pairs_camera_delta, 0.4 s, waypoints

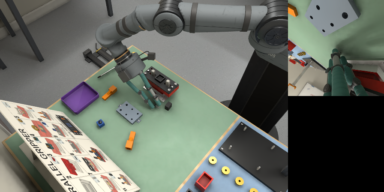R 43 25 938, 56 77 30, -52 5 85, 21. Base. Camera 809, -3 -57 -82

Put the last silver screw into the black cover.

position x=+2 y=+3 z=+5 rotation rx=+0.0 ry=+0.0 rz=-0.3 | base forward=+0 left=+0 turn_left=+0.0
